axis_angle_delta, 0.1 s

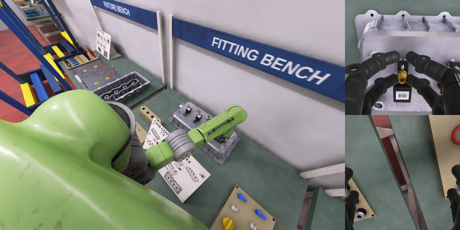R 147 -494 167, 0 0 -100, 42 91 0, 126, tips 18 -74 147, 18 74 147, -18 74 147, -18 -74 147. L 531 14 126, 0 0 -100, 13 99 0, 7, tips 18 11 147, 18 -11 147, -18 -12 147, -18 12 147. Base. Head 38 53. Camera 91 44 806, 47 37 -80, 61 -79 0

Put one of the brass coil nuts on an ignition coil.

right position: 0.0 0.0 0.0; index: 0.0 0.0 0.0; middle: 0.0 0.0 0.0
left position: 0.0 0.0 -0.8; gripper: 0.7; thumb: 0.0 0.0 0.0; index: 0.0 0.0 0.0; middle: 0.0 1.1 -0.5; ring: 0.0 -1.1 -0.5
base: 0.0 0.0 0.0
head: -0.1 0.0
